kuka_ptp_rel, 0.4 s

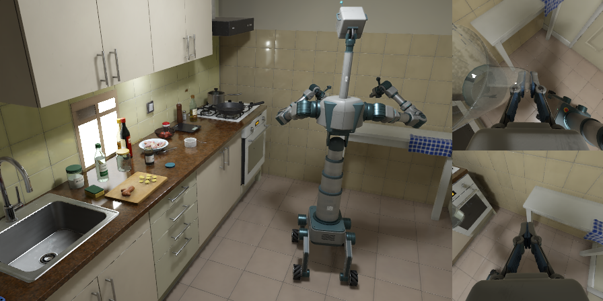R joints 51 64 -21 128 -121 78 35, 525 -313 1193, 83 18 -53, 20 -98 -1, 0. L joints 58 25 -40 117 -117 84 5, 504 -6 1111, 40 -63 -67, -87 -48 -6, 8. Torso joints 384. Base. Camera -2292 400 1892, 91 14 -40, 15 -99 0

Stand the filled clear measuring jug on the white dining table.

R: PTP_REL {A1 0.03, A2 -0.34, A3 -0.33, A4 -0.75, A5 -0.18, A6 -0.23, A7 -0.46}
R: GRIP(0.3)
L: PTP_REL {A1 0.08, A2 -0.24, A3 -0.17, A4 -0.86, A5 0.00, A6 -0.22, A7 -0.46}
L: GRIP(0.0)
SET_base({forward 10.8, left -10.1, turn_left -0.89})
